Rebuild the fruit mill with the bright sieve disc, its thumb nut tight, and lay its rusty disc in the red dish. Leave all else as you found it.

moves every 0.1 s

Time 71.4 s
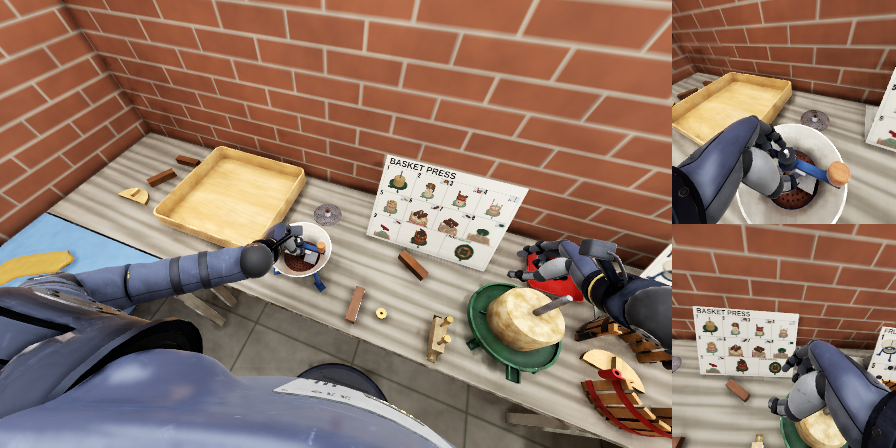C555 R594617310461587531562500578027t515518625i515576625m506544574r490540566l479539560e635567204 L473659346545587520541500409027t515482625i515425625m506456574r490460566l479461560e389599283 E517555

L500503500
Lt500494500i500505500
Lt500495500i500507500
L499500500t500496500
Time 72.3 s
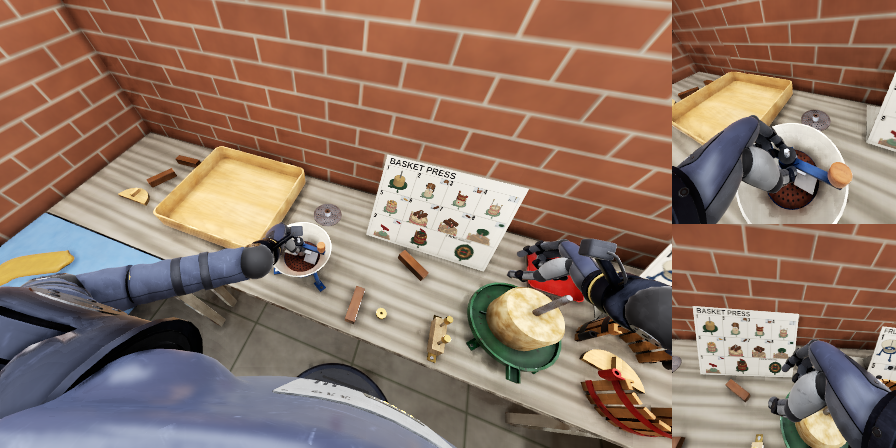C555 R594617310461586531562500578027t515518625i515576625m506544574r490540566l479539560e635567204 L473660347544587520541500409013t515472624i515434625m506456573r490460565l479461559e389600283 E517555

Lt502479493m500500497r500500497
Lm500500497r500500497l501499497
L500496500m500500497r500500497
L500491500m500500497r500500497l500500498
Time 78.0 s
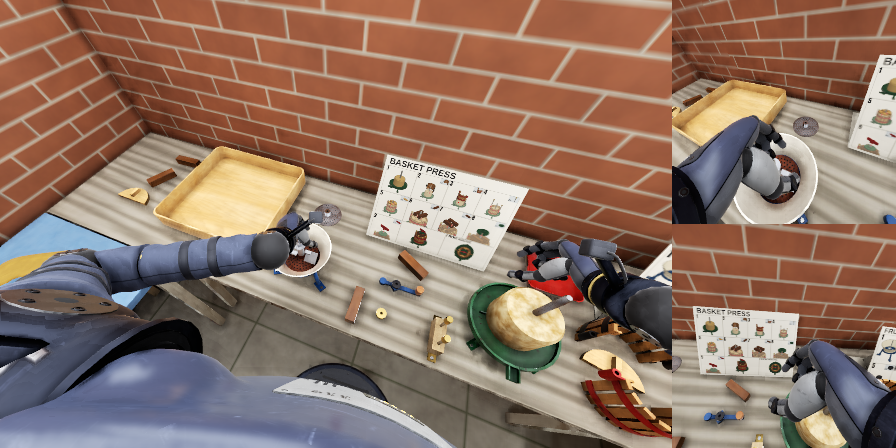C555 R594617310461586531562500578027t515518625i515576625m506544574r490540566l479539560e635568204 L481645345543588520541500409027t515482624i515424625m506456574r490459566l478461559e394598293 E517555

L465514509e475477490
L478533505
L492543502
L499540500
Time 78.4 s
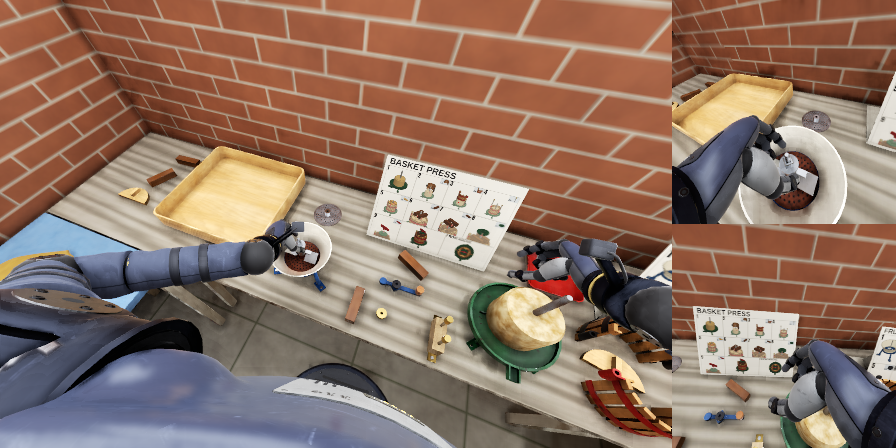C555 R594617310461587531562500578027t515518625i515576625m506544574r490540566l479539560e635567204 L473660347543588519541499409027t515482624i515424625m506456574r490459566l478461559e389595289 E517555

L501531499
L500521499
L500513499
L499506500
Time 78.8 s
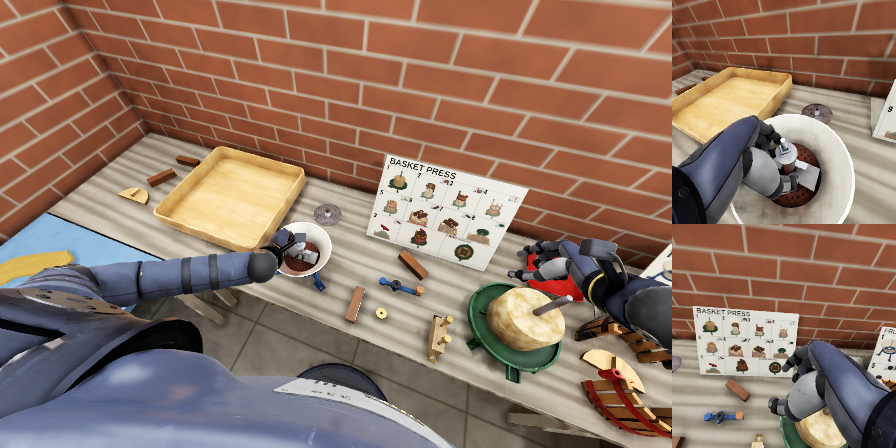C555 R594617310461587531562500578027t515518625i515576625m506544574r490540566l479539560e635567204 L473668347543588519541500409027t515482624i515424625m506456574r490459566l478461559e391600287 E517555

hold
L500500500
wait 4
L500501500t500496500i500505500
hold
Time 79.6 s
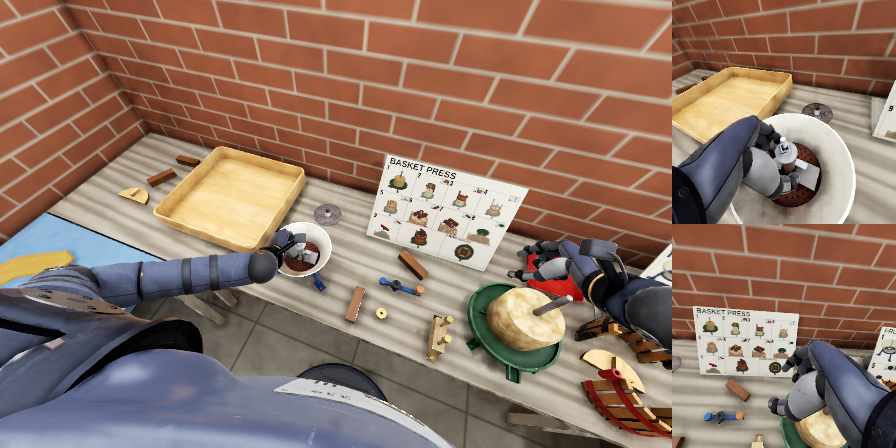C555 R594617310461586531562500578027t515518625i515576625m506544574r490540566l479539560e635567204 L473668347543588519541500409026t515481624i515425625m506456574r490459566l478461559e391600286 E517555

Lt500496500i500505500
L500500499t500496500i500506500
Li500506500
L500500500t500497500i500506500
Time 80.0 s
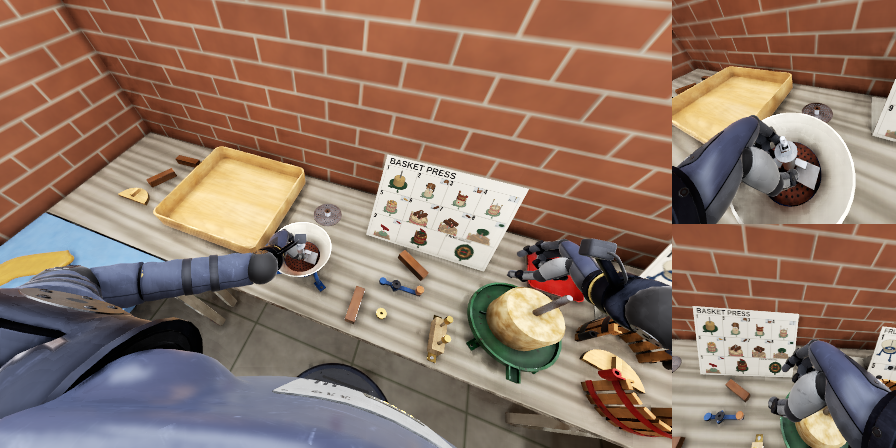C555 R594617310461586531562500578027t515518625i515576625m506544574r490540566l479539560e635567204 L473668346543588519541500409017t515476624i515432626m506456574r490459566l478461559e391600286 E517555

Lt500497500i501506500
Lt500496500i500501499
Lt500496500i500500499
Lt500496500
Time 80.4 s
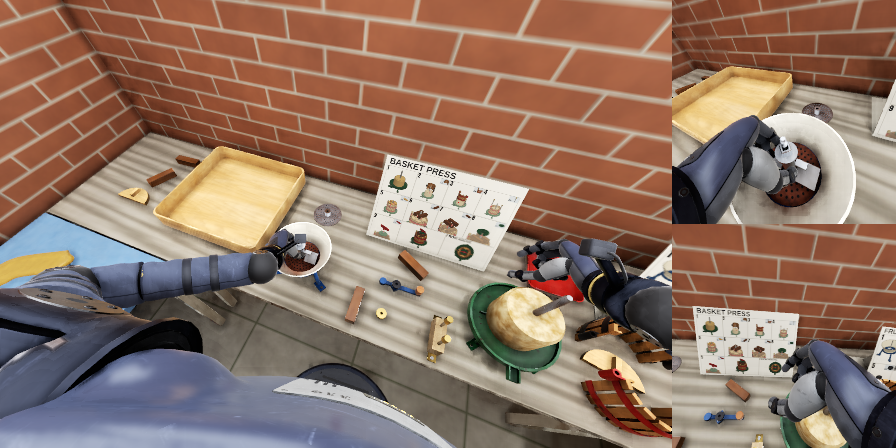C555 R594617310461587531562500578027t515518625i515576625m506544574r490540566l479539560e635567204 L473668346543588519541500409012t515472624i515435625m506456574r490459566l478461559e391600286 E517555

Lt500496500i500499500
Lt500496500
Lt500496500i500499500
Lt500498499i500502499
L500497500t500493498i501508498m500500498r500500498l501500499e499496504
L500492500t501488496i502513497m500500497r500500497l501500497
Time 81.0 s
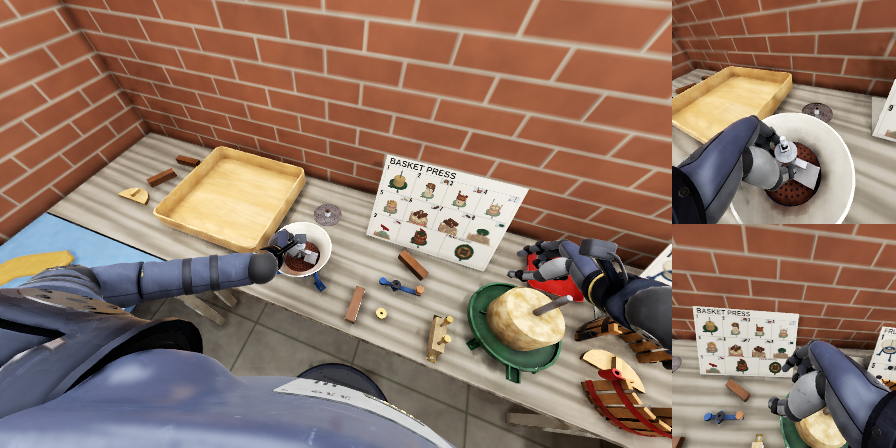C555 R594617310461586531562500578027t515518625i515576625m506544574r490540566l479539560e635567204 L473668346543588519541500409009t515468624i515434625m506456574r490459566l478461559e391600287 E517555

L500484501t501488496i502513497m500500497
L500477500t501487496m500500497r500500497l501500497
L500471500m500500497r500500497
L500467500t502488496m500500497l500500498
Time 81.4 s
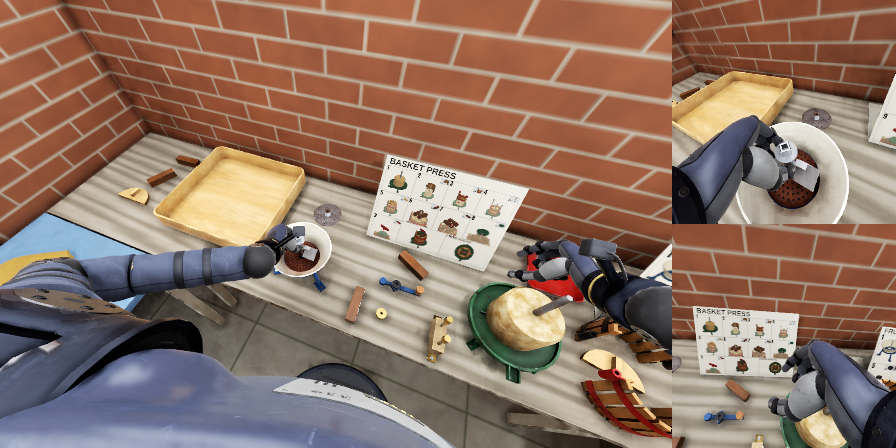C555 R594617310461586531562500578027t515518625i515576625m506544574r490540566l479539560e635567204 L473659346543588519541500409007t515467624i516435625m506456570r490460561l479460555e389596288 E517555

L499466500m500500497r500500497l500500498
L500467500
L500467500i501513496m500500497r500499497l500499498
L502466500e497487509
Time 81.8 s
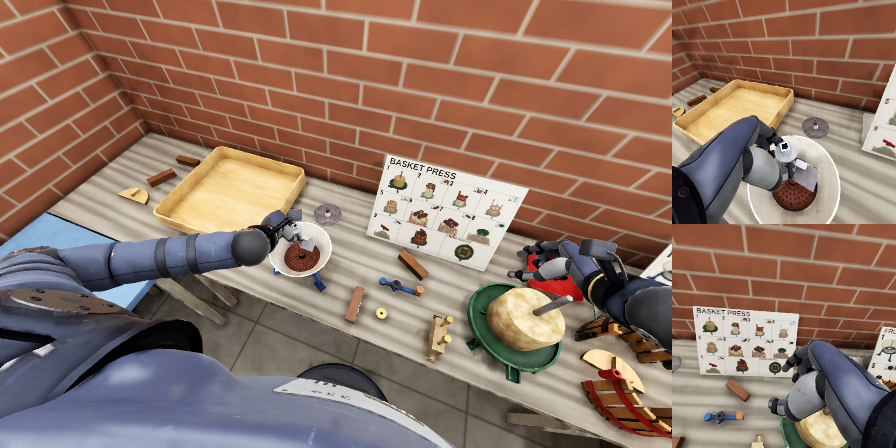C555 R594617310461586531562500578027t515518625i515576625m506544574r490540566l479539560e635567204 L473644346543588519541500409007t515467624i516435625m506456566r490460558l479460553e386590290 E517555

L510469502500502500500m500500497l500499498e503493512
L521477504500504500500e512504514
L533497507500507500500m500499498r500499499l500499499
L542517509500509500500
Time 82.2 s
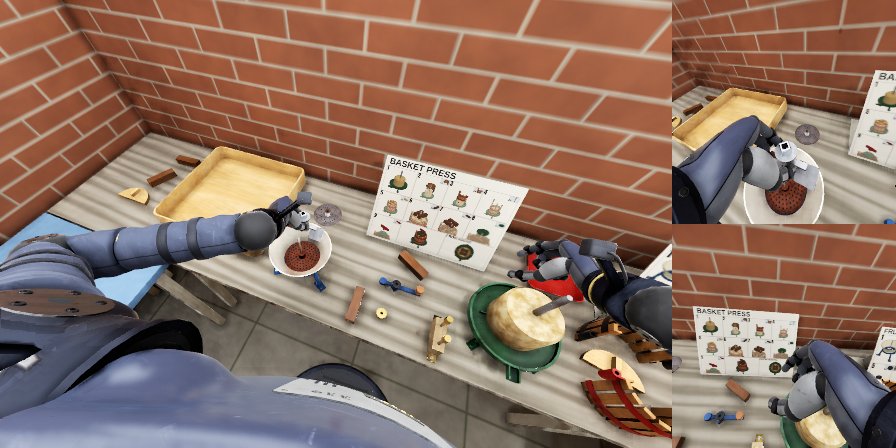C555 R594617310461587531562500578027t515518625i515576625m506544574r490540566l479539560e635567204 L482636348544588517536500407007t515467624i515435625m507456563r490459557l478459551e391592296 E517555

L545525509500509500500
L545525509500509500500r499499499
L544525509500509500500e535520512
L544526508500509500500e535516512
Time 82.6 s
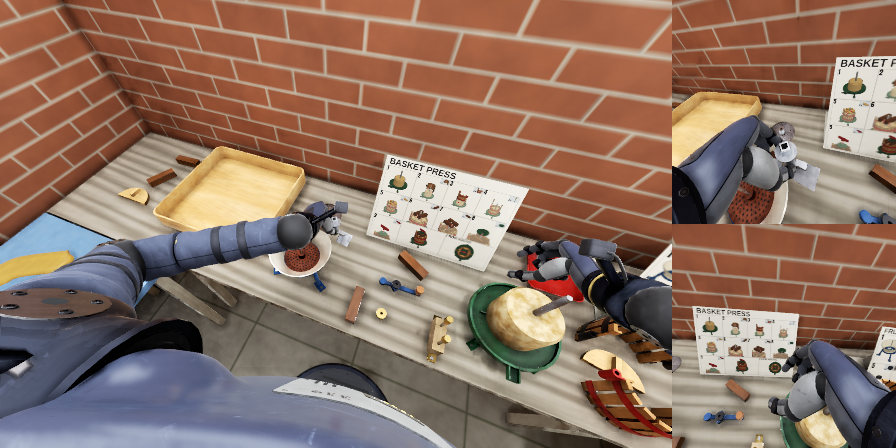C555 R594617310461587531562500578027t515518625i515576625m506544574r490540566l479539560e635567204 L501647352545589510523499403007t515467624i515435625m507455562r490458556l478458551e407603301 E517555

L544525509501509499500e536515511
L544526509501509499500e537514509
L543528509500509500500e537512508
L539531508500508500500e537510505
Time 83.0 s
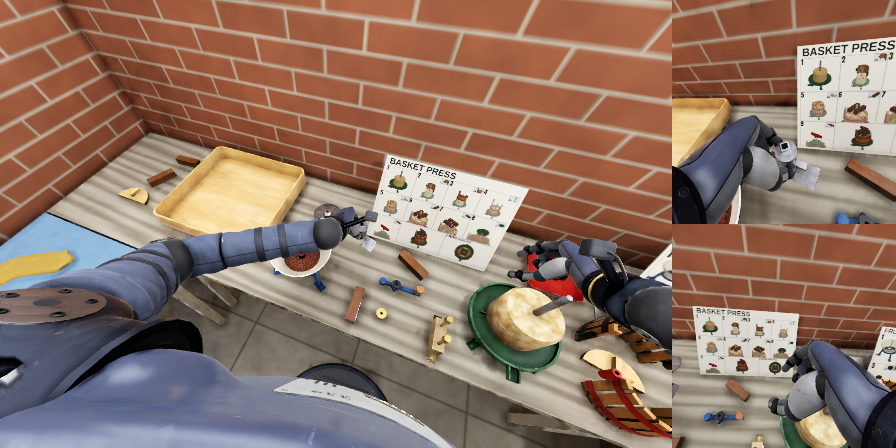C555 R594617310461587531562500578027t515518625i515576625m506544574r490540566l479539560e635567204 L521659356547588504509499400007t515467624i515435625m507455562r490457556l478458551e423609306 E517555

L529538506500506500500e531511500
L519545504501504499500e526512494
L508547501e520513490
L501544499e516512489
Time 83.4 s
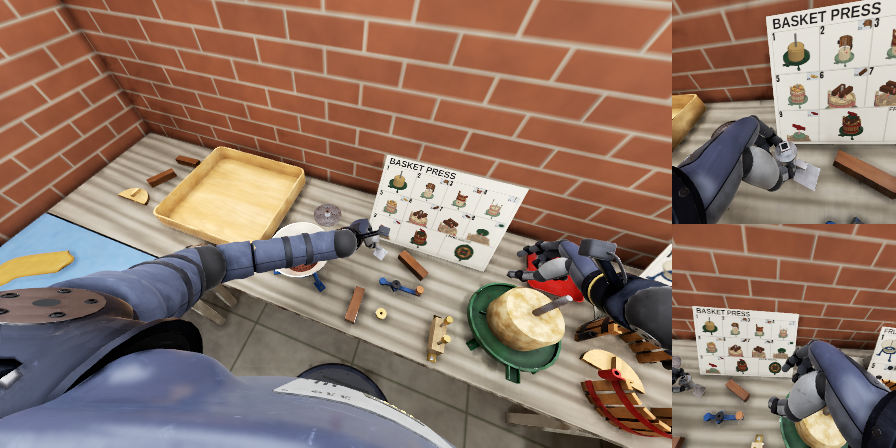C555 R594617310461587531562500578027t515518625i515576625m506544574r490540566l479539560e635568204 L530675358547588501502500400007t515467624i515435625m507455562r490457556l478458551e435614304 E517555

L498534499
L498523499
L499514500
L499509500
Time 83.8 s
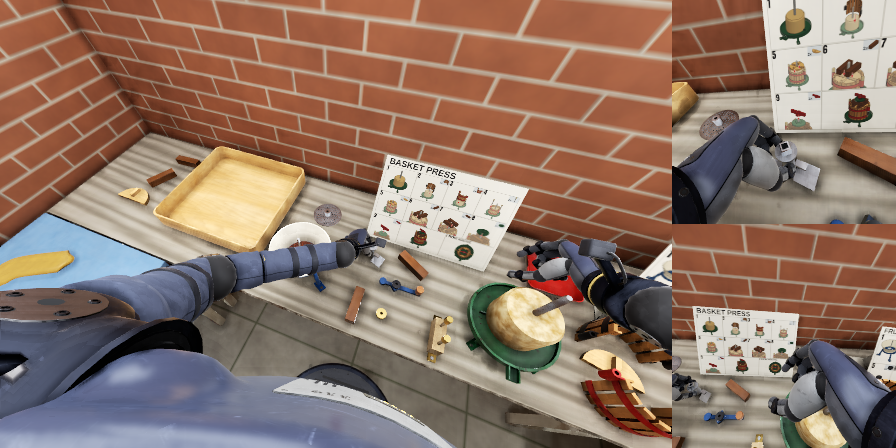C555 R594617310461587531562500578027t515518625i515576625m506544574r490540566l479539560e635568204 L530688358547588501502500400007t515467624i515435625m507455562r490457556l478458551e439617301 E517555

L499504500
L499502500
hold
hold
L500501500t501494499i501506499
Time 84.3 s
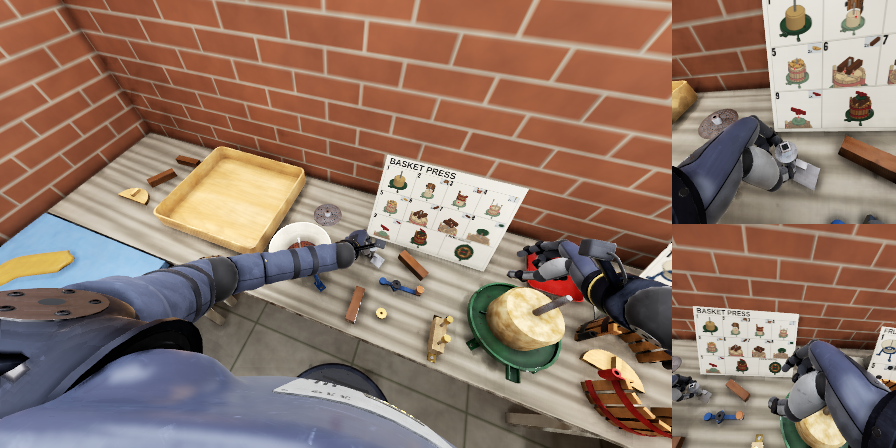C555 R594617310461586531562500578027t515518625i515576625m506544574r490540566l479539560e635568204 L530690358547588501502500400008t516468624i515436625m507455562r490457556l478458551e440618301 E517555

L500500500t500499500i500500501
Lt500501500i500498500
Lt500502500i500498500
Lt500504499i500497499
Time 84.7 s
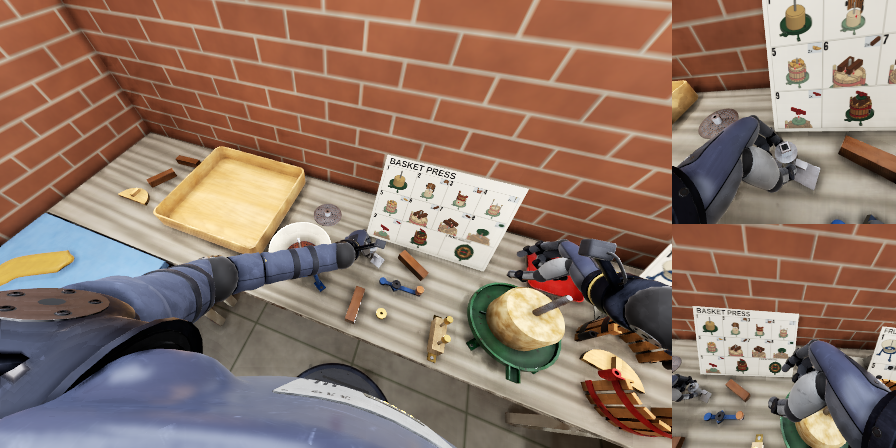C555 R594617310461586531562500578027t515518625i515576625m506544574r490540566l479539560e635568204 L530690358547588501502500400011t515470624i515433625m507455562r490457556l478458551e440618301 E517555

L500498500t500510500i500492500m500501503r500501502l500501501
L500489500t500511500i500492500m500501506r501503503l501503503
L500479500t500508501r500502506l501502505
L500472500m500500506r500501504
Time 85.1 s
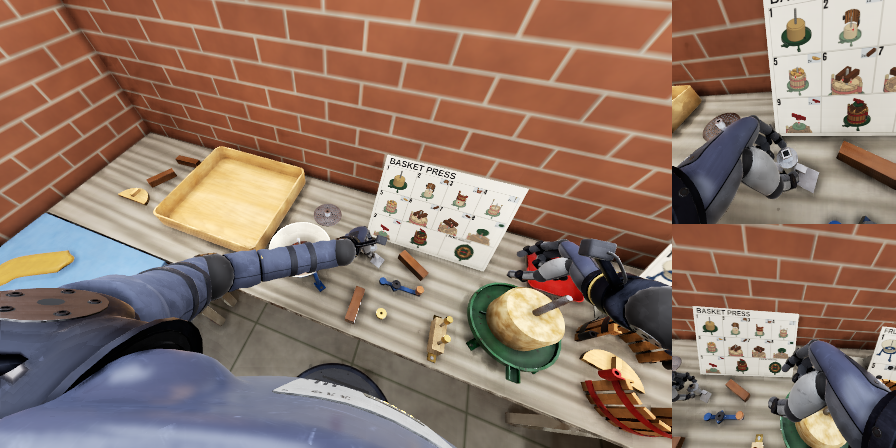C555 R594617310461586531562500578027t515518625i515576625m506544574r490540566l479539560e635568204 L530685358547588501503500400025t515480624i515426625m507456568r490460559l479461554e438617302 E517555

L499469500i500499500m500500506r500500503l500500502e488490511
L497464503500500501500t500501500r500500502l500500502
L494462508r500500502
L484479520499500502500m500500501r500500502
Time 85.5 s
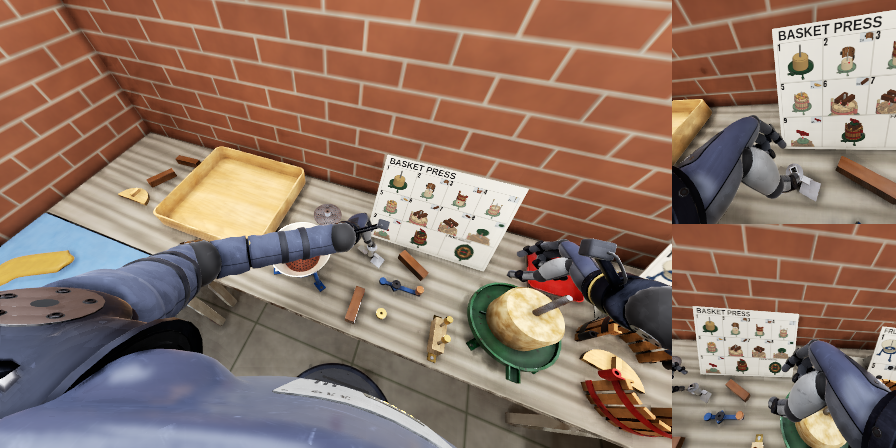C555 R594617310461586531562500578027t515518625i515576625m506544574r490540566l479539560e635568204 L528668360546589502503500400027t515482624i515425625m507456573r490460563l478461557e432612306 E517555

L474499533499500504500r500500502l501500502
L469509539500500505500r500500502e493485514
L468512540500500505500l500500502e495486513
L468513539500499504500l500500501e498488511
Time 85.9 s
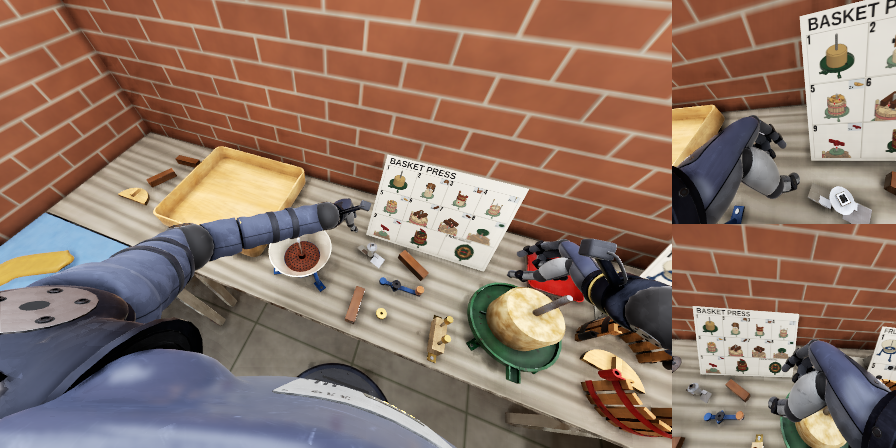C555 R594617310461587531562500578027t515518625i515576625m506544574r490540566l479539560e635567204 L514673377540592501503500400027t515482624i515425625m507456574r490460566l479461559e429606312 E517555

L469512539500499504500
L469512539500499505500
L469513538500499505500
L470512537500500504500
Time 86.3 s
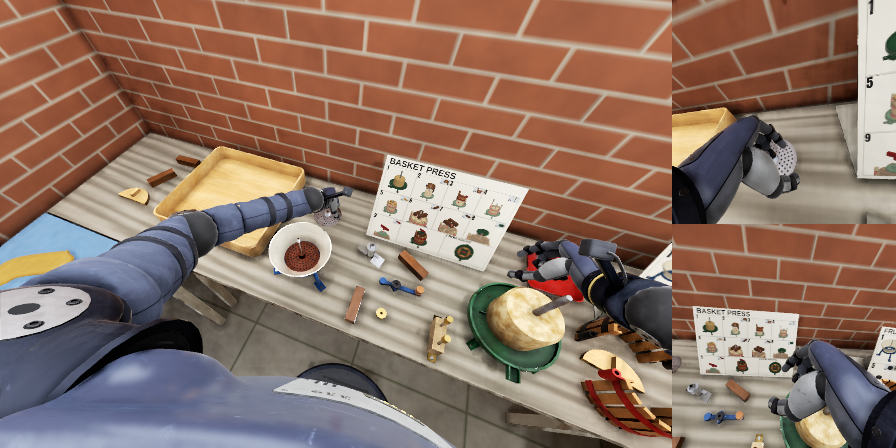C555 R594617310461587531562500578027t515518625i515576625m506544574r490540566l479539560e635568204 L500679394534594501504499400027t515482624i515425625m507456574r490460566l479461560e431602317 E517555

L472511535500500504500
L478508527500499504500
L485505518
L492503508
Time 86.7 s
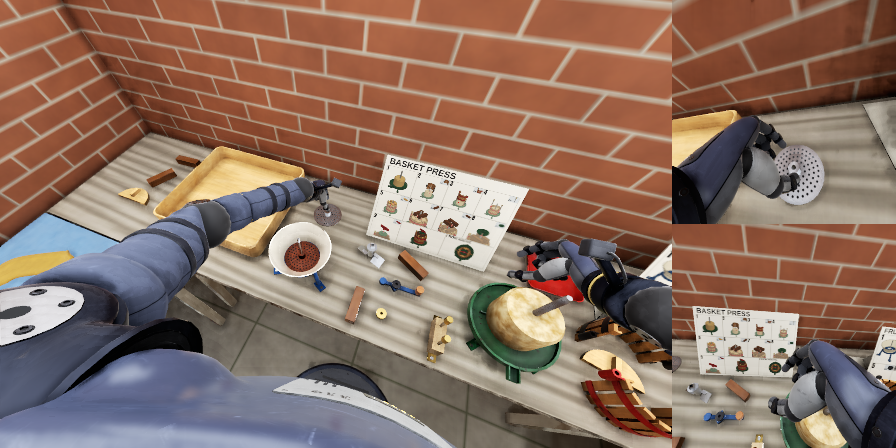C555 R594617310461587531562500578027t515518625i515576625m506544574r490540566l479539560e635568204 L492682404530595500505499400027t515482624i515425625m507456574r490460566l479461560e438599320 E517555

L497501503501500501500
L500500500
hold
hold
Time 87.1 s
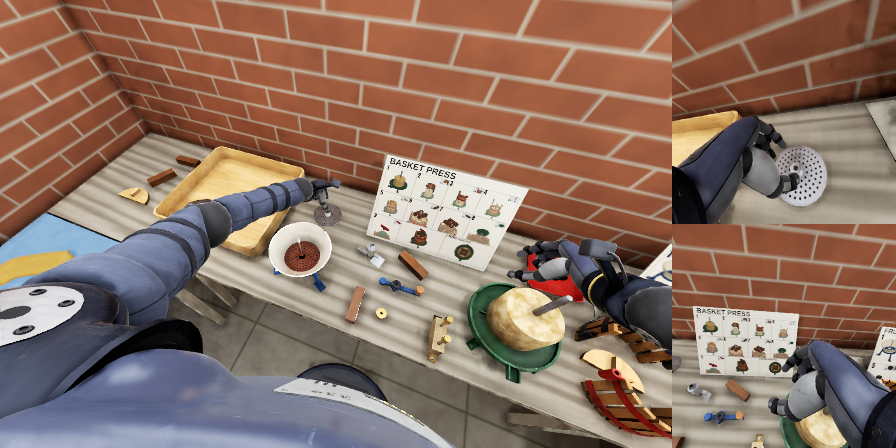C555 R594617310461586531562500578027t515518625i515576625m506544574r490540566l479539560e635568204 L491682405529596501504500400027t515482624i515425625m507456574r490460566l479461560e438599320 E517555

hold
R500505500e500505500 L500505500e500503502
R500512500e500513500 L500512500e500510502
R500516500e500517500 L500516500e499515501
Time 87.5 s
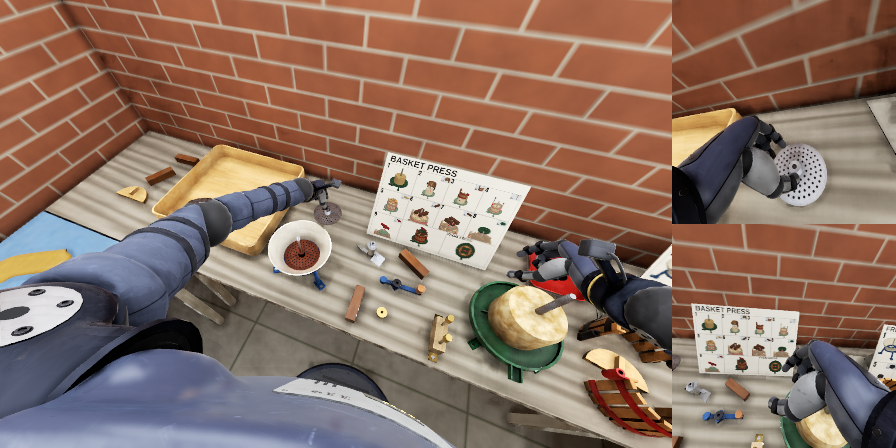C555 R594617310461586531562500578027t515518625i515576625m506544574r490540566l479539560e635567204 L491682405529596501505500400027t515482624i515425625m507456574r490460566l479461560e439597321 E517555

R500513500e500513500 L500513500e499514500
R500506500 L500506500e499507500
hold
hold
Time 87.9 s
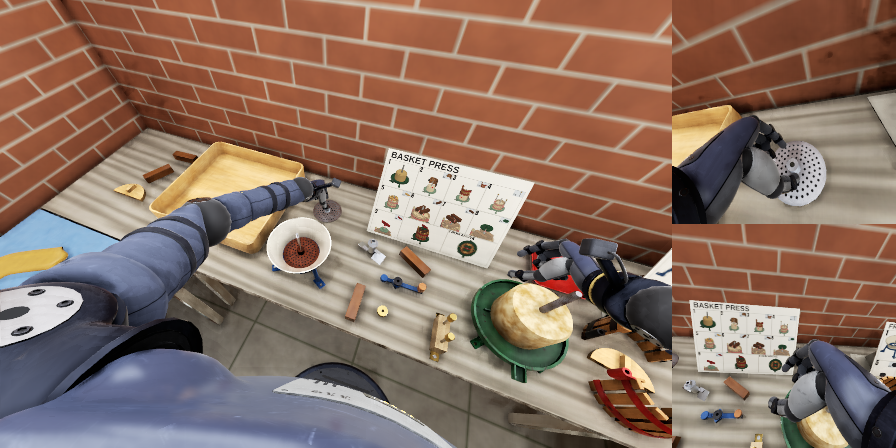C555 R594617310461587531562500578027t515518625i515576625m506544574r490540566l479539560e635567204 L491682405529596501505500400027t515482624i515425625m507456574r490460566l479461560e438598321 E517555

hold
R500501500 L500501500
L500502500
L500506499
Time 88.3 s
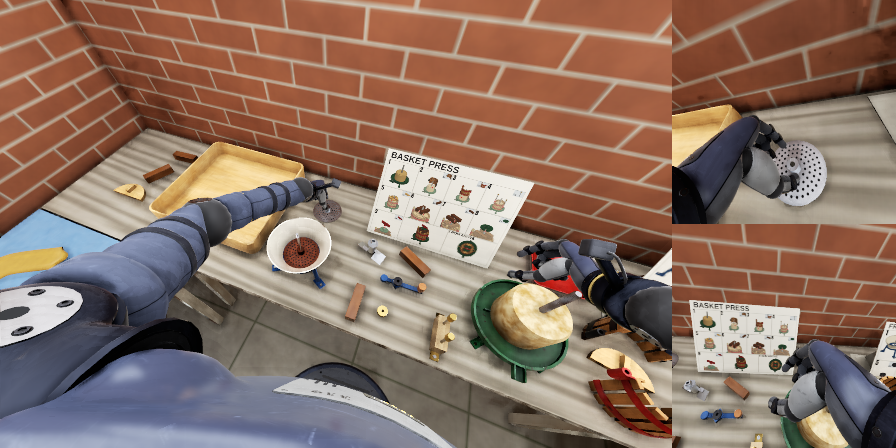C555 R594617310461587531562500578027t515518625i515576625m506544574r490540566l479539560e635568204 L491682405529596501505500400027t515482624i515425625m507456574r490460566l479461560e438598321 E517555

L501511498
L501513498
L500513499
L500511500
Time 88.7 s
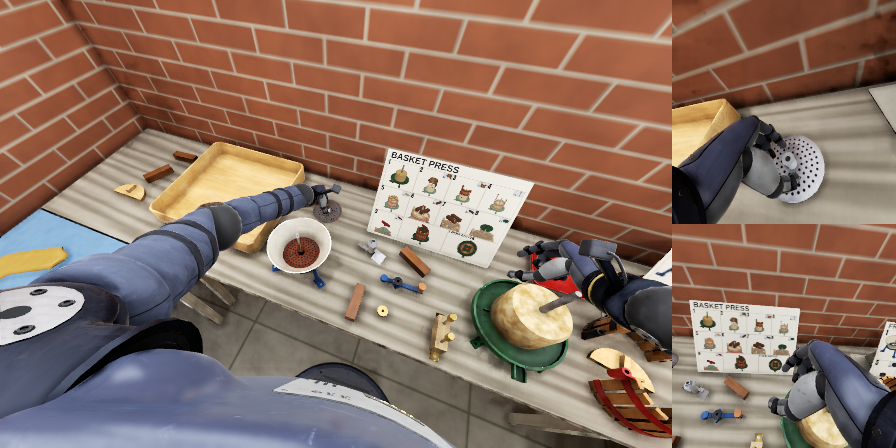C555 R594617310461587531562500578027t515518625i515576625m506544574r490540566l479539560e635568204 L491688404529596501505500400027t515482624i515425625m507456574r490460566l479461560e443600320 E517555

L500508501
L500504500
hold
hold
hold
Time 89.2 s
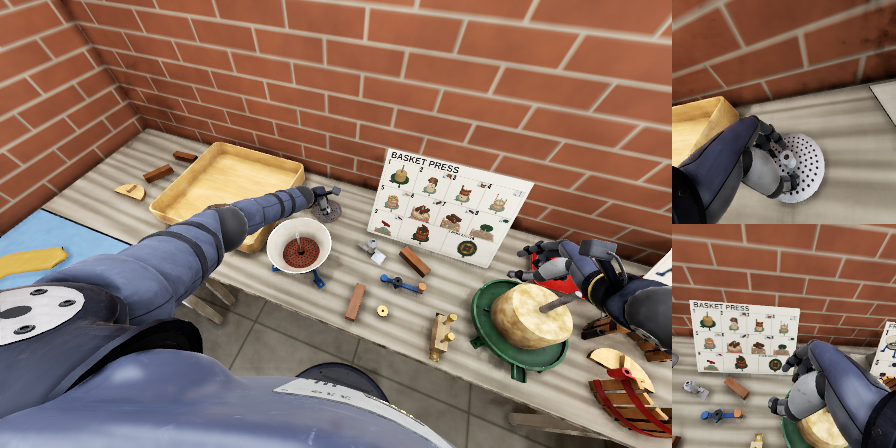C555 R594617310461586531562500578027t515518625i515576625m506544574r490540566l479539560e635568204 L491690404529596501505500400027t515482624i515425625m507456574r490460566l479461560e446601320 E517555

L500501500t500495500i500504500
hold
L500501500t500495500i500504500
Lt500496500i500504500
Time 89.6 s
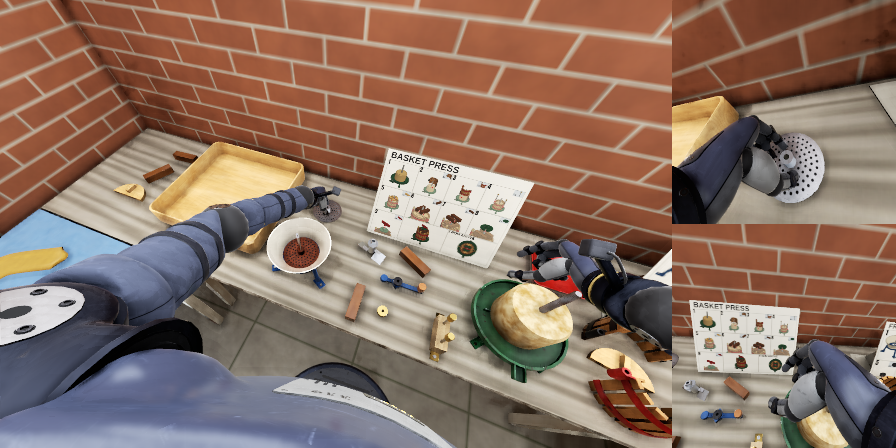C555 R594617310461586531562500578027t515518625i515576625m506544574r490540566l479539560e635568204 L491690404529596501505500400021t515478624i515428625m507456574r490460566l479461560e446601319 E517555

Lt500496500i500504500
Lt500496500i500504500
Lt500496500i500504500
Lt500496500i500504500
